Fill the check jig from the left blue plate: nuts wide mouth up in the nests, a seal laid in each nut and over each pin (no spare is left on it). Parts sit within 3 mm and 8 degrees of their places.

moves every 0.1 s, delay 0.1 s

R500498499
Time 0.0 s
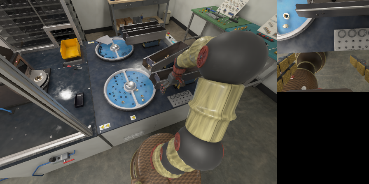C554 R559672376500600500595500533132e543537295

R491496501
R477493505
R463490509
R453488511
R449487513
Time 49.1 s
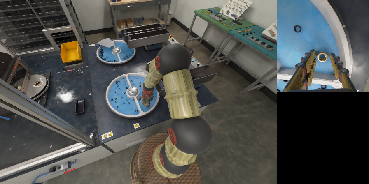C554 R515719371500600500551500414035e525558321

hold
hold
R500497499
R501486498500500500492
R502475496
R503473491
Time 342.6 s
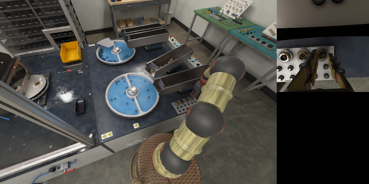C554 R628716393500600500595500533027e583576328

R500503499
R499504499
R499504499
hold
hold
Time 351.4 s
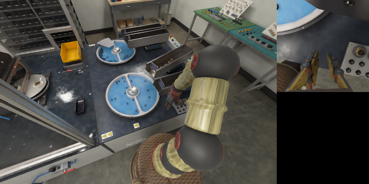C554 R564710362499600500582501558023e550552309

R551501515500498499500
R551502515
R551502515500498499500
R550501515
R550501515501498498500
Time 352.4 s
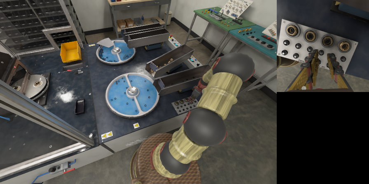C554 R619713378499600500578501563023e578567320

R532510509
R516515504
R504511500
hold
R499499499500500499500
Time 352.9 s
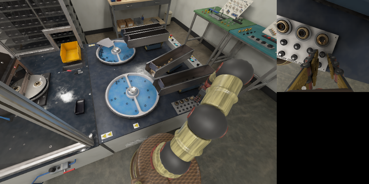C554 R634719382499600500576501564023e587576324

hold
R500499499
hold
R499501498
R499505498
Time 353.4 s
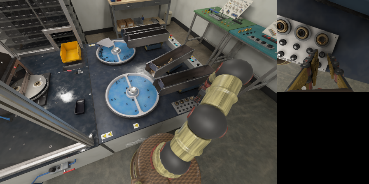C554 R634719383500600500576500564023e587576324

R499506498
R499505499
hold
hold
R500498499
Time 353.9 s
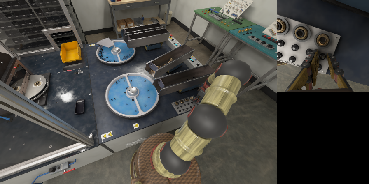C554 R634722382500600500577500564023e588578325

hold
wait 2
R499498499
R498497499
hold
hold
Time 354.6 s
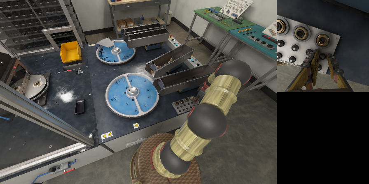C554 R634722382500600500577500564023e588578325

hold
R500499499
R499500499
hold
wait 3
R500497499
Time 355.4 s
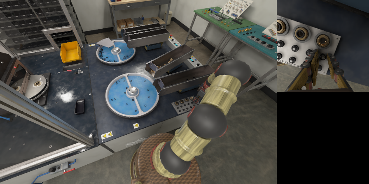C554 R634723382500600500576500564023e588578325

hold
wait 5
R499499498
hold
hold
hold
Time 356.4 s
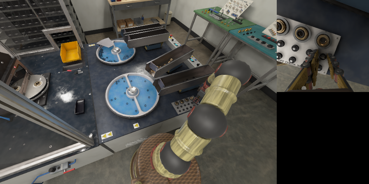C554 R633723382500600500577500564023e588578325

R499498499500500500486
hold
hold
R500498499
hold
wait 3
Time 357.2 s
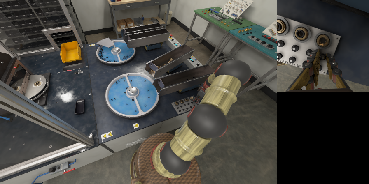C554 R634723382500600500576500564016e588578325

hold
hold
R499498499500500500510
R499498499500500500506
hold
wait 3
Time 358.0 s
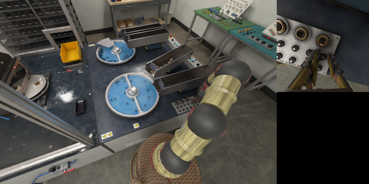C554 R634723382500600500576500564026e588578325

hold
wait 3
R500498498501500500487
hold
hold
R499498499
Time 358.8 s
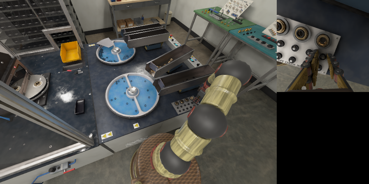C554 R634723382500600500576500564022e588578325

hold
hold
hold
hold
hold
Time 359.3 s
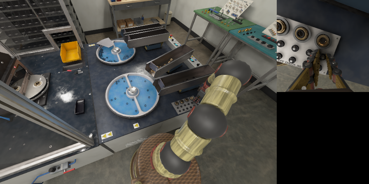C554 R634723382500600500576500564016e588578325

hold
hold
hold
R500498499500500500510
R500498499500500500506
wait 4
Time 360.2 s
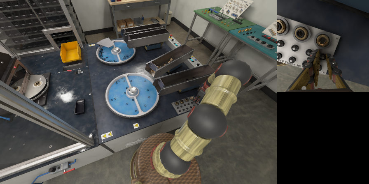C554 R634723382500600500576500564018e588578325

hold
hold
hold
hold
R499498499500500500487
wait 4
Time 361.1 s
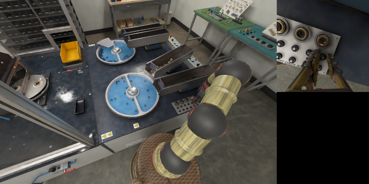C554 R634723382500600500576500564017e588578325

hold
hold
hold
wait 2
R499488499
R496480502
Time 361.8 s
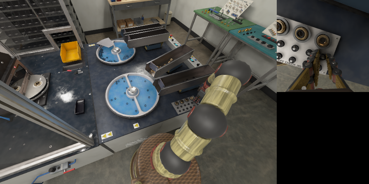C554 R634723382500600500576500564016e588578325

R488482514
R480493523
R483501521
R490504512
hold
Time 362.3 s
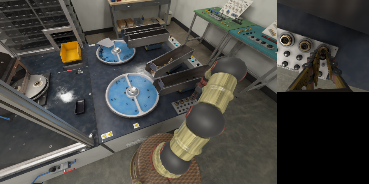C554 R628718390500600500576500564017e584576328

R499499498
hold
hold
hold
hold
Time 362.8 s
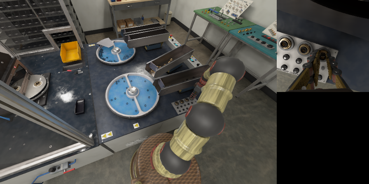C554 R627719391499600500577500564016e583577328

R500499499
R500500499500501499500
R499500499500503499500
R499499499500505500500
R499498499500506500500
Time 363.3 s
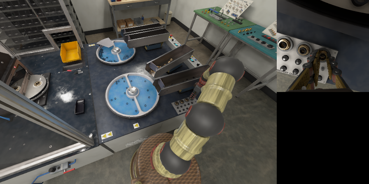C554 R627719392500600500578500563016e583577329

R500499499500507500500
R500499499500507500500
R499499498500507500500
R499500498500507500500
R499500499500506500500
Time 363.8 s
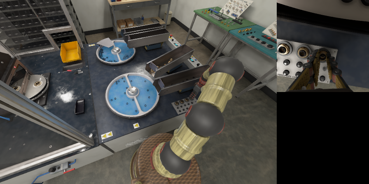C554 R627719392500600500585500552016e583577329

R499499499500504500500
hold
hold
R499498498501500500510
R499498498501500500505
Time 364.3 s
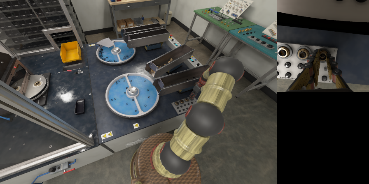C554 R627719392500600500588500547016e583577329

R500498499500500500500
hold
hold
hold
hold
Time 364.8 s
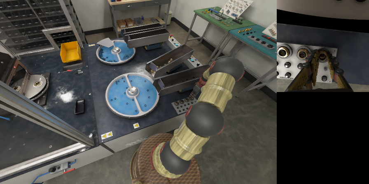C554 R627719392500600500588500547021e583577329

R499496498
R499494498
R499494499
hold
hold
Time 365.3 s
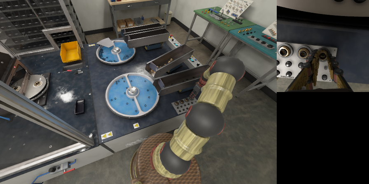C554 R627718391500600500588500547021e583576328

hold
R494487496500500500505
R487477492
R472479484
R458491476500499500500
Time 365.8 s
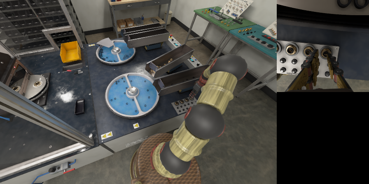C554 R622712389500600500588500547021e580572326

R452497474
R452497475
R453497475
R453497474
R453497474500499501500
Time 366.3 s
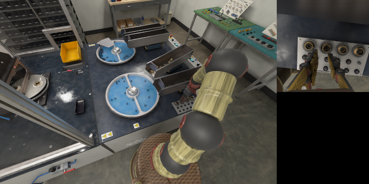C554 R597711377501600500588499548026e567561318

R452497474
R452497474
R452497474499499501500
R453497474
R453497474
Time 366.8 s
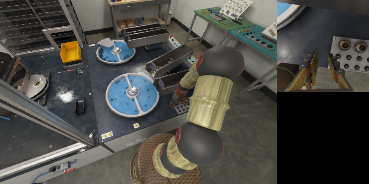C554 R571710363501600501587499549026e554553310

R453497475
R452496475
R452497474500499501500
R452497474
R452497476
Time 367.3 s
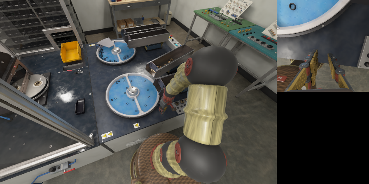C554 R546709350501600501587499550026e541548301

R452497481
R453499495499499501500
R455500512
R465501532500499502500
R477501546
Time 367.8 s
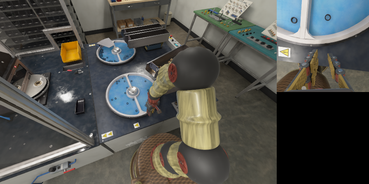C554 R521709348502600500586498551026e530547299

R485502552
R489504549
R493510534500499501500
R497515517
R499511505
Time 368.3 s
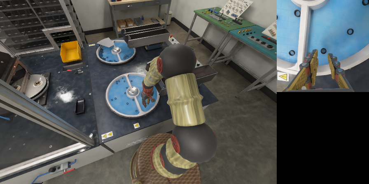C554 R514713370501600499586500552026e525555314

R500503501
hold
hold
hold
R501499500
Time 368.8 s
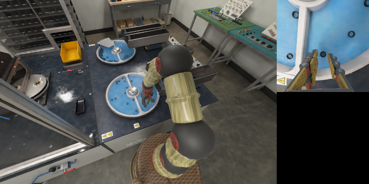C554 R513716372500600500586500552026e525557317

R502499500
hold
hold
hold
R501504500
R500509499
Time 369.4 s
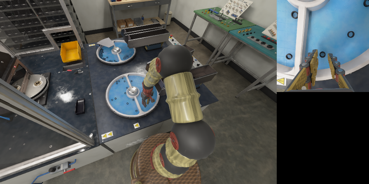C554 R514716372500600500586500552026e525557317

R500511499
R501508499
hold
hold
hold
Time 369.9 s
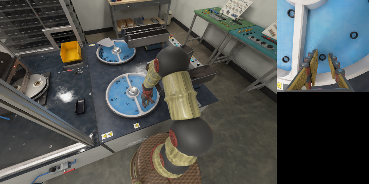C554 R514720372500600500586500552026e524560320

R500499499500500500486
hold
hold
hold
hold
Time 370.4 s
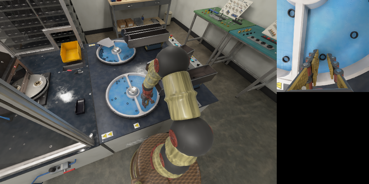C554 R514721372500600500586500552018e524560320

hold
R501499499
R501499499500500500497
R501497499
R501486499500500500496
R502475497501500500509
R504473491
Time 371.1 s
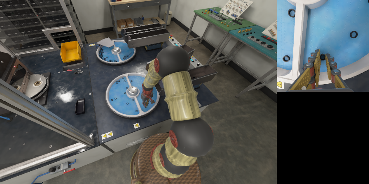C554 R514718371500600500586500552013e524559319

R505479487
R503489491499500500500
hold
hold
R501499500
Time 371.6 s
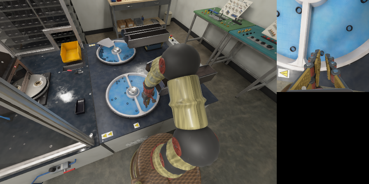C554 R515710368500600500586500552012e526553312

hold
hold
hold
hold
hold
